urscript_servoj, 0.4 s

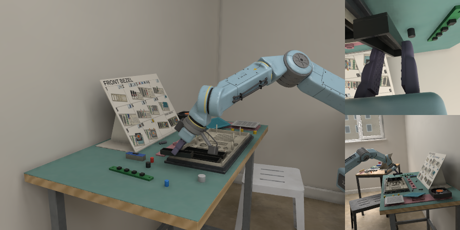R joints 11 57 44 67 124 -62 -94, 796 65 66, 53 -20 -83, 36 93 1, 24. Torso joints 418. Base. Camera 806 896 352, 0 -98 -21, -100 0 0
servoj([0.1927, 0.9960, 0.7664, 1.1671, 2.1666, -1.0745, -1.6319])
rq_move(169)
set_torso([0.418])
set_base([0.000, 0.000, 0.0000])

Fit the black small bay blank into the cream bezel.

servoj([0.3782, 0.8273, 0.7550, 1.4875, 2.1206, -0.9499, -1.5488])
rq_move(254)
set_base([0.000, 0.000, 0.0001])
